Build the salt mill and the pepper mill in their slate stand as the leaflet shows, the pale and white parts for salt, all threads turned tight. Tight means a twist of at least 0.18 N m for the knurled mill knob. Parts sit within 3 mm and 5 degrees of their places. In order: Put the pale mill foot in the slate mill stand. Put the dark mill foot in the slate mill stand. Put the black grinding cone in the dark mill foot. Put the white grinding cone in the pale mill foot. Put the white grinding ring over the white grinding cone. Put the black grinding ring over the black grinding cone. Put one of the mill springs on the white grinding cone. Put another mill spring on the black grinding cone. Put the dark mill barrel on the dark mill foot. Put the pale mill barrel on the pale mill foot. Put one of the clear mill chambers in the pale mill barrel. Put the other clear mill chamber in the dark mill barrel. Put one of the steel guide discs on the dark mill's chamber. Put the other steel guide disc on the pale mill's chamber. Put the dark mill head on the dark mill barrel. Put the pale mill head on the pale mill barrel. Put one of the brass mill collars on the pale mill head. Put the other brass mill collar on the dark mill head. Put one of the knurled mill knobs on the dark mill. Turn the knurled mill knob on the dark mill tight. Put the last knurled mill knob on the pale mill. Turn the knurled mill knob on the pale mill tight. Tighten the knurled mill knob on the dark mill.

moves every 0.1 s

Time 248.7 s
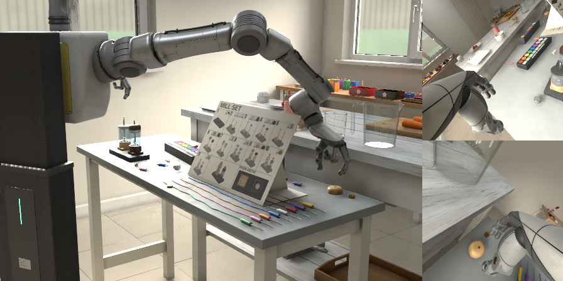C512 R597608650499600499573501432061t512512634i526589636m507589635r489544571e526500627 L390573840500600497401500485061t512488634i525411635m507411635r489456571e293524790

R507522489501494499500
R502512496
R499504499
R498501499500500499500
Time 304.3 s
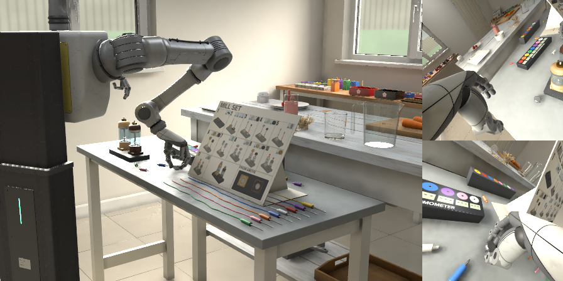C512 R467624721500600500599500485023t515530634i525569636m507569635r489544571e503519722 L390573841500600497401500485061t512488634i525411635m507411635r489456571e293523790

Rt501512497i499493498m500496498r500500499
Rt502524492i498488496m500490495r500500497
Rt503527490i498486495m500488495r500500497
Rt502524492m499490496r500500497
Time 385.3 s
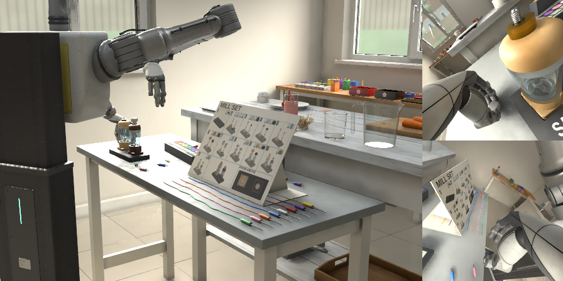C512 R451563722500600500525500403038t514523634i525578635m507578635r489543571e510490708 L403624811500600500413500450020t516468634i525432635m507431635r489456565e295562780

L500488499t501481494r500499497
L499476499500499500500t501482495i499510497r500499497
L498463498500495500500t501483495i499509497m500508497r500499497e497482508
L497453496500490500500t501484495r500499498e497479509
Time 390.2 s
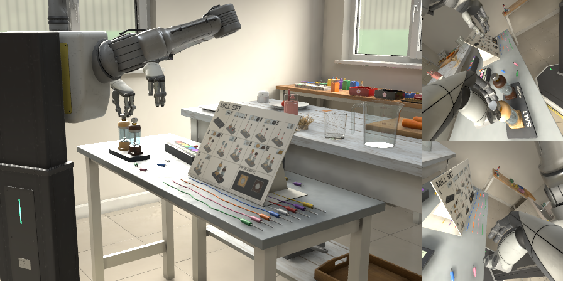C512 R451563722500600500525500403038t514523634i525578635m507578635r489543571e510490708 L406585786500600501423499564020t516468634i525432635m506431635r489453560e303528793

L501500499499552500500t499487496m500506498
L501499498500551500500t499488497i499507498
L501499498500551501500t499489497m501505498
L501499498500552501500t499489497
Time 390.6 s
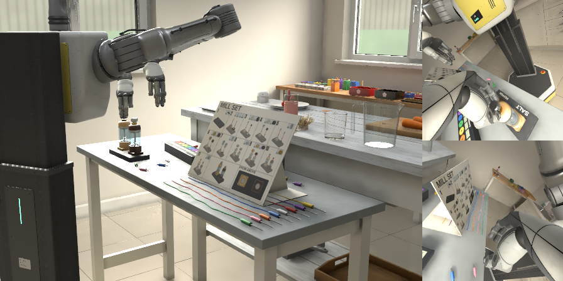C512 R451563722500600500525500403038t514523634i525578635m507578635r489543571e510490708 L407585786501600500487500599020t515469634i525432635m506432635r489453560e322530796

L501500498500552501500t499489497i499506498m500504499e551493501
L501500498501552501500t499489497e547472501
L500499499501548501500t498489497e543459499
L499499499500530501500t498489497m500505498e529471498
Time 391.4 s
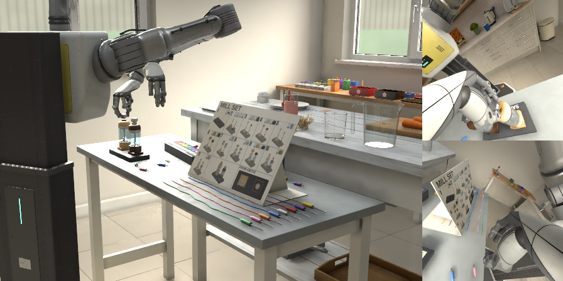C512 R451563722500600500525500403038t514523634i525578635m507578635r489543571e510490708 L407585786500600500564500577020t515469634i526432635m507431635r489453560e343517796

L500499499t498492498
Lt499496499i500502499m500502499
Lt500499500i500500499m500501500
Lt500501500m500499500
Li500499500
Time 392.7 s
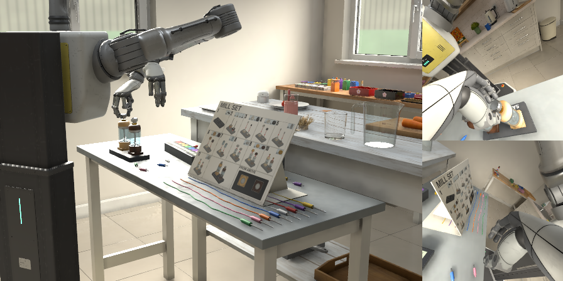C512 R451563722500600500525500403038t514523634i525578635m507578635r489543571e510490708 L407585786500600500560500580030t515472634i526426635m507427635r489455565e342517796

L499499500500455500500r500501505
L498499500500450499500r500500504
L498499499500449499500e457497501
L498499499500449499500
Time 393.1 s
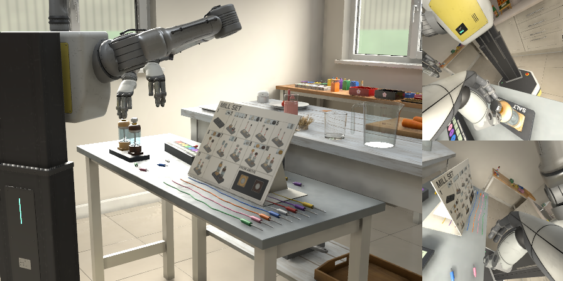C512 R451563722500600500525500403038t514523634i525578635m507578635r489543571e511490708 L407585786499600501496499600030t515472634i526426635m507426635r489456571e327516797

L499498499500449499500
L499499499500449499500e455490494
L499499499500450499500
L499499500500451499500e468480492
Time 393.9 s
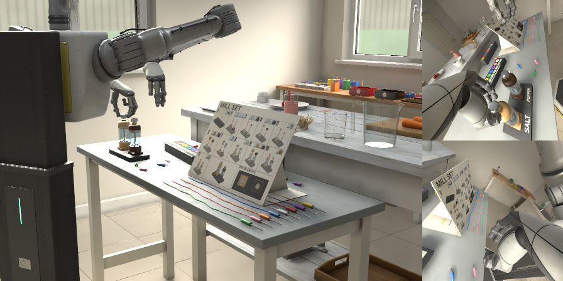C512 R451563722500600500525500403038t514523634i525578635m507578635r489543571e510490708 L407585786498600500401499516031t515473634i526426635m507426635r489456571e298510792

L499500499501452499500e489555496
Re498498502 L500498499501449498500
L501499499501449499500
L502498499502449500500
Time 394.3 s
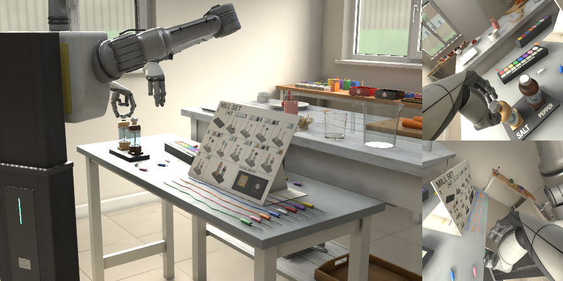C512 R451563722500600500525500403038t514523634i525578635m507578635r489543571e510490708 L406585786500600499415499447031t515473634i526426635m507426635r489456571e298529791

L501500499502450500500
L501499499501466500500
L500500499501486500500
L499500499501497501500
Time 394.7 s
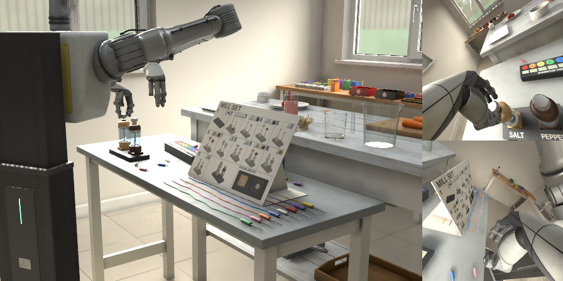C512 R451563722500600500525500403038t514523634i525578635m507578635r489543571e510490708 L407585786501600499450500414031t515473634i526426635m507426635r489456571e309537793

hold
hold
Lm500501500
Lt501496500i500504500m500504500
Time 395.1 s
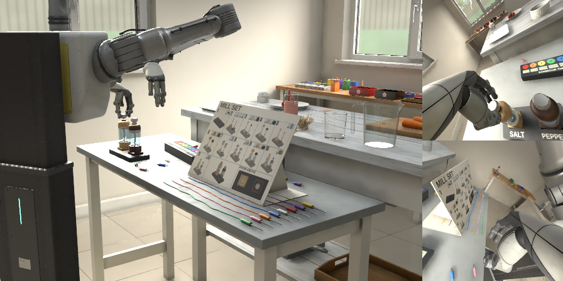C512 R451563722500600500525500403038t514523634i525578635m507578635r489543571e510490708 L407585786500600500450500413031t515473634i526426635m507426635r489456571e309537793

Lm500505500
Li500504500m500505500
Lt500497500i499501500m500501500
Lt501484495i499506498m500507497r500500498
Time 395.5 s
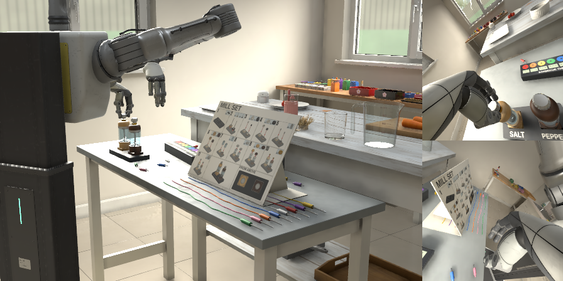C512 R451563722500600500525500403038t514523634i525578635m507578635r489543571e510490708 L407585786500600500450500414023t515470634i525430635m507430636r489456571e309537793

L500499499500501500500t503472490i498512496m499512494r500500497
L500499499500516500500t502473490m499513494r500500497
L500499499500536500500t501480493i499510497m500512495r500500497e468481496
L498499499500548500500t501482495i499509498m500511496r500500497
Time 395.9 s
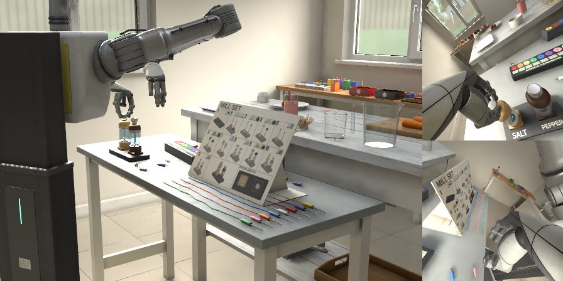C512 R451563722500600500525500403038t514523634i525578635m507578635r489543571e510490708 L407586786499600500430499428019t516466633i526432634m506430635r489456568e304534792

L498499499500551499500t501480494m500512496r500500497
L499499500499550499500t501479493i498509497m500512495r500500497
L500499500499549499500t501481494i499507498m500510496r500499497
L501498500499547499500t500485496i499505499m500508497r500499497
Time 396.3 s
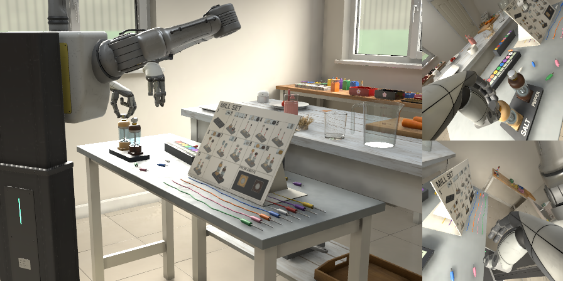C512 R451563722500600500525500403038t514523634i525578635m507578635r489543571e510490708 L406586785498600500400498493019t516467634i525433634m507431635r489456564e296520791

L501498501500544499500t500486496
L501499501500543499500t500487496i499504498m500507497r500499498
L500499499500545500500t500488497i499504499
L501499498499548500500t500488497r500499499
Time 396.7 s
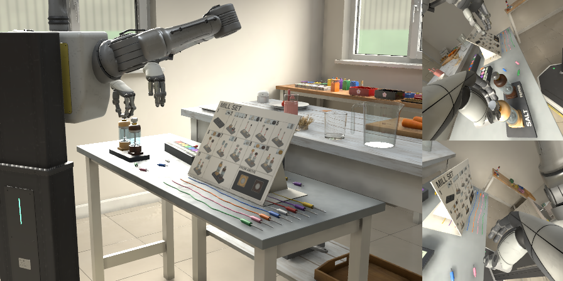C512 R451563722500600500525500403038t514523634i525578635m507578635r489543571e510490708 L406586786499600502421498561020t516468634i525432635m507431635r489454561e304511794

L501498498499551500500t500486496i499506499m500508497
L501498498499551500500t500485495i499506498e544516509
L501499497499551500500t500486496
L501499497499552501500t500486496i499505498e552507504
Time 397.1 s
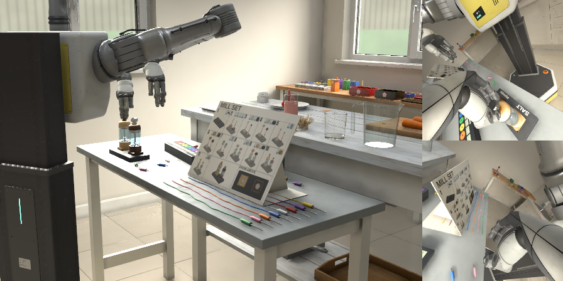C512 R451563722500600500525500403038t514523634i525578635m507578635r489543571e510490708 L407586786501600500482500598020t516468634i525432635m507430635r489454560e320517797

L500498498500552501500t500485496i499506498
L500498499500552501500t500484495m499509496
L500498499500551501500t500484495e544503497
L500498498500545501500t500484495i499507498e539492496
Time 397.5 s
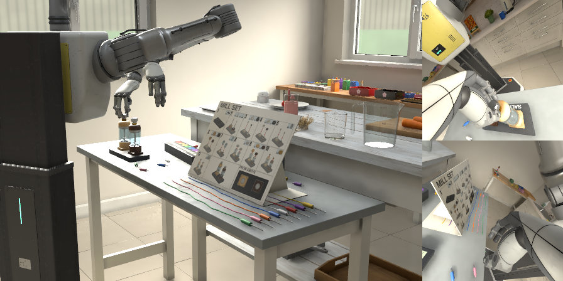C512 R451563722500600500525500403038t514523634i525578635m507578635r489543571e510490708 L407586786501600499553500585020t516467634i525432635m506430635r489454560e338519796

L500498498501527501500t500483495m500510496
Lt500483495
Lt499487496i499505498m500508497
Lt499489497i499504499m500507497
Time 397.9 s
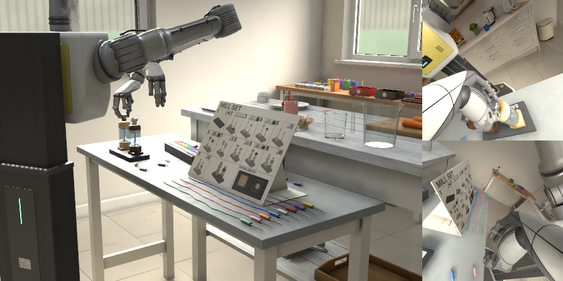C512 R451563722500600500525500403038t514523634i525578635m507578635r489543571e510490707 L407586786500600500565500576020t516467634i525432635m506430635r489454560e343517796

Lt499489497
Lt499490497i500504499
Lt500495499i500502499m500503499
Lt500501500i500500499m500501500
Li500499500m500499500
hold
Lt500501500i500499501m500499500
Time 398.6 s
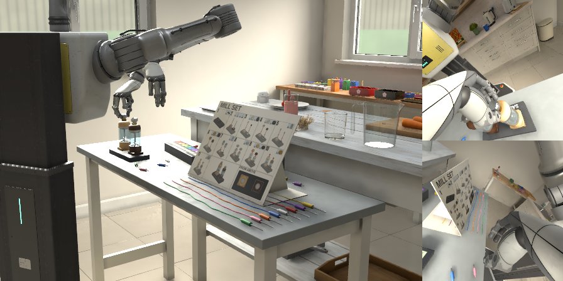C512 R451563722500600500525500403038t514523634i525578635m507578635r489543571e510490707 L407585786500600500565500576024t515469634i526430635m506428636r489454560e343516796

Lt500502500i500498500m500498500
hold
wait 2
Lr500500501
L499500499500485500500t500501500i500499500r500502505
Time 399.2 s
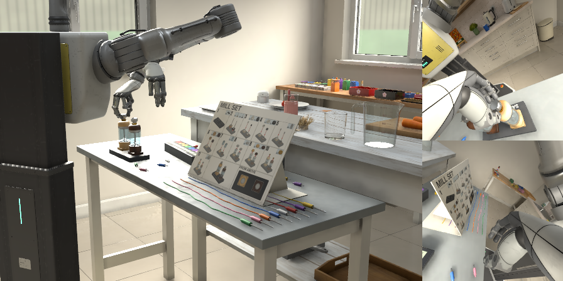C512 R451563722500600500525500403038t514523634i525578635m507578635r489543571e510490707 L407585786500600500565500576028t515471634i526428635m506426636r489454560e343516796

L499500499500465500500r500501506
L498499500500453500500i500498501m500499500r500501506e467500504
L498499500500450499500r500501506
L498499499500449499500t500501500e457496501
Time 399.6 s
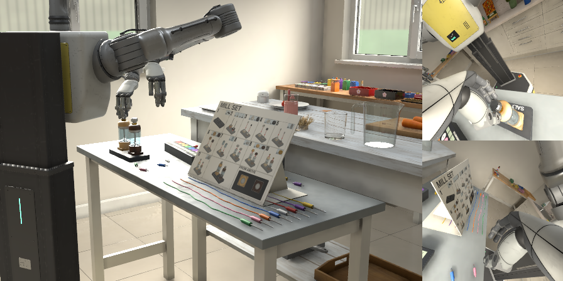C512 R451563722500600500525500403038t514523634i525578635m507578635r489543571e510490708 L407586786499600501511499599030t515472634i526426636m506426636r489456569e331516797

L498499499500449499500
L499498499499449499500r500500501e455490496
L499499499499449499500
L499499500500449499500
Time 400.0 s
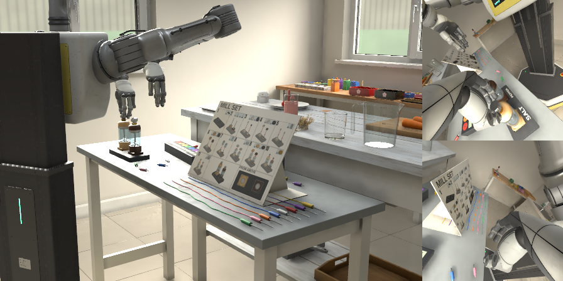C512 R451563722500600500525500403038t514523634i525578635m507578635r489543571e510490707 L407586786499600500441499581031t515473634i526426636m506425636r489456571e313512796

L499499500501449499500e467474491
L499499499501453499500
L499498497500459498500e481492494
L500499495500463498500e475526496
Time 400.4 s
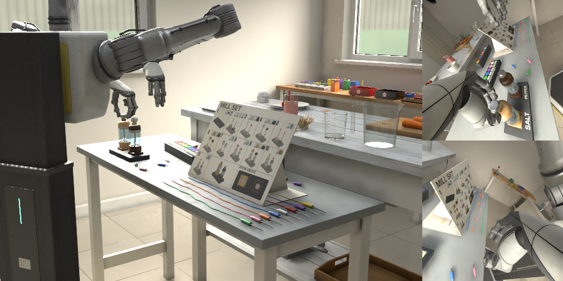C512 R451563722500600500525500403038t514523634i525578635m507578635r489543571e510490708 L407585786498600500404498527031t515473634i526426636m506425636r489456571e302503792

Re499500501 L500500496500459499500e476558496
L499501499500452499500e486564496
L499499500501449498500
L501498499502449499500
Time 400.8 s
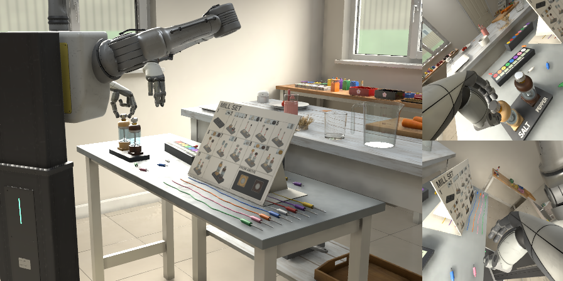C512 R451563722500600500525500403038t514523634i525578635m507578635r489543571e510490708 L406586786499600499407499463031t515473634i526426636m506425636r489456571e296525791

L502499498501449500500
L501499499501451500500e540524507
L500499499502467500500
L500499499502486500500
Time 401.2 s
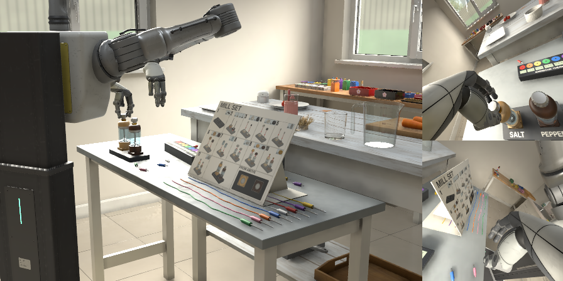C512 R451563722500600500525500403038t514523634i525578635m507578635r489543571e510490708 L407585786500600499448500415031t515473634i526426636m506425636r489456571e308535793

hold
hold
hold
Lt500498501i500505500m500504500
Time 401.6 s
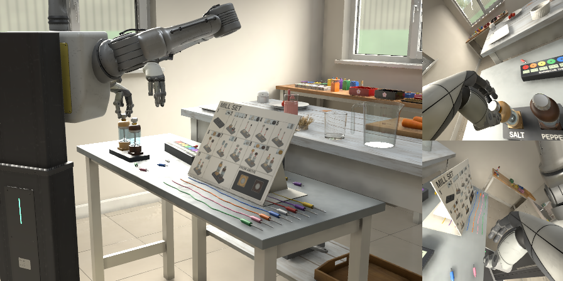C512 R451563722500600500525500403038t514523634i525578635m507578635r489543571e510490708 L407585786500600500450500413031t515473634i526426636m506425636r489456571e309535793

Lt501496501i500506500m500506500
hold
Lt500497499i500503499m500502499
L500499499500509500500t501491498i499505499m500504498r500500498
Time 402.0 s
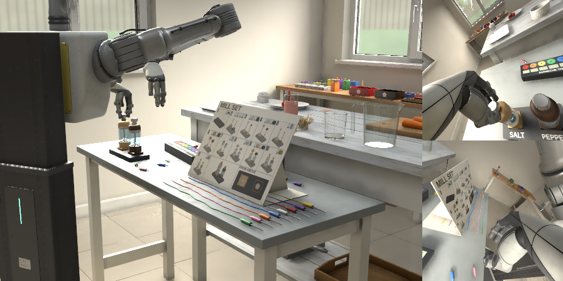C512 R451563722500600500525500403038t514523634i525578635m507578635r489543571e510490708 L407586786500600500450500413023t515470635i526432636m506430636r489456571e309535793

L500500499500529500500t501488496i499506498m500506497r500500497
L499499499500544500500t501487496r500500497e464477494
L498499499500550500500t501488497i499505498m500506498r500500497
L499498499499551499500t501487497i499506499m500507498r500500497
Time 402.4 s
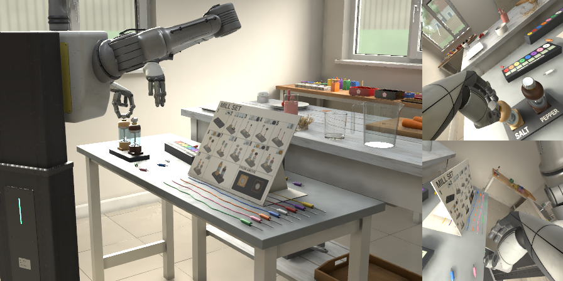C512 R451563722500600500525500403038t514523634i525578635m507578635r489543571e510489708 L407586786499600500417499444020t516468634i525433635m506431635r489456568e298527792

L500498500499550499500t501486496i499506498r500500497
Re499501501 L500499500499548499500t501486496r500500497e506451503
L500499500499544499500t500488497m500506498r500499497
L500498501500541499500t500489497i500504499m500505498r500499497
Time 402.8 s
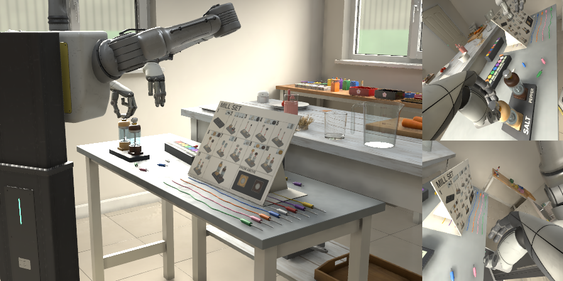C512 R451563722500600500525500403038t514523634i525578635m507578635r489543571e510489708 L407586786499600500402499519019t516468634i525434635m506431635r489456563e299509792

L501498500500542500500t500489497e529486507
L500498499499544500500t500489497i499504499r500499498
L501498498499547500500t500490497
L501498497499550500500t500490498r500498499
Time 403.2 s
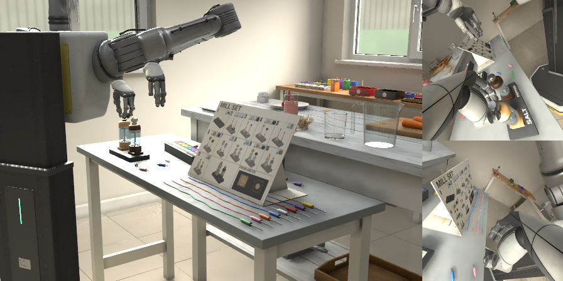C512 R451563722500600500525500403038t514523634i525578635m507578635r489543571e510489708 L407586786500600501426500567020t516468634i526433635m506431635r489455561e309510795

L501498497499551501500t500490498e547516507
L501498497500551501500t500489497
L501498498500552501500t500490497e551508502
L500498498500552501500t499491497
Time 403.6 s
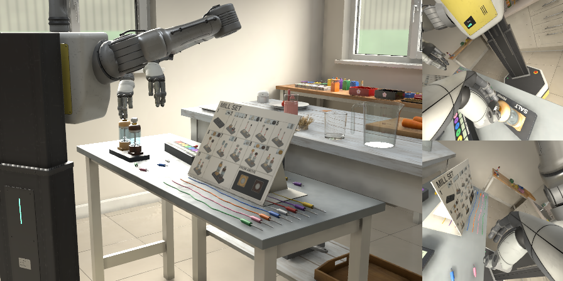C512 R451563722500600500525500403038t514523634i525578635m507578635r489543571e510490707 L407586786501600500499500600020t516468634i525433635m506431635r489453560e327515797

L500499498500551501500t499491498e547503498
L500499498500551501500t499491498
L500498499501539501500t499489497
L500498499501519501500t499489497
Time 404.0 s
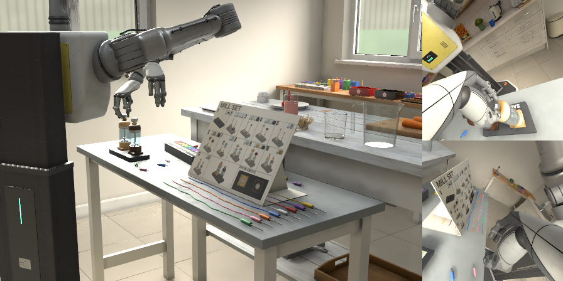C512 R451563722500600500525500403038t514523634i525578635m507578635r489543571e510489708 L407586786501600500562500579020t516468634i525433635m506431635r489453560e342516796

Lt499489497
Lt499492498i500504499m500505498
Lt499494498i500503499m500504498
Lt499494498
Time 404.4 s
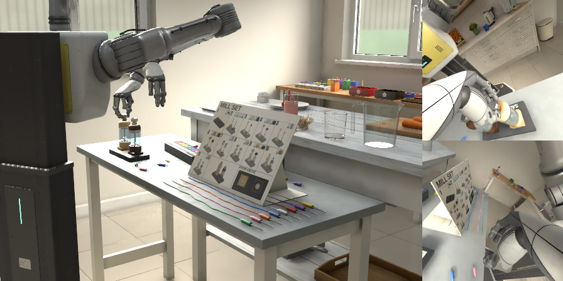C512 R451563722500600500525500403038t514523634i525578635m507578635r489543571e510489708 L407586786500600500565500576020t515469634i526433635m506431635r489453560e343516796

Lt499496499i500502500m500503499
Lt500498500i500501500m500501500
Lt500499500i500499500m500499500
Lt500500499
Lt500501500i500499500m500499500
Li500499500m500499500
Lt499503500i500497500m500497500
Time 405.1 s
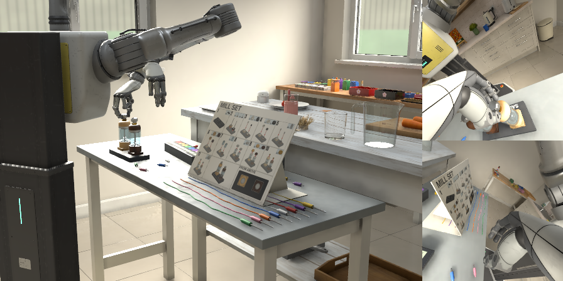C512 R451563722500600500525500403038t514523634i525578635m507578635r489543571e510489708 L407586786500600500565500576024t515470634i526431635m506429636r489453560e343516796

Li499497500
Lt500501500i499497500
Li499499499
L499499499500495500500
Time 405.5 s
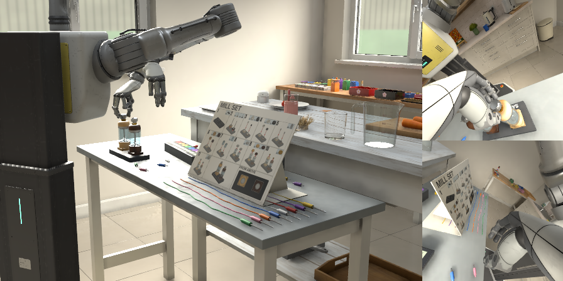C512 R451563722500600500525500403038t514523634i525578635m507578635r489543571e510489708 L407586786500600500565500576029t515472634i525428635m506426635r489453560e343516796

L499499499500477500500i500499500r500502505e488500502
L498500499500460500500
L498500499500451500500t500501500r500502506e465499504
L498499499500449499500r500501505
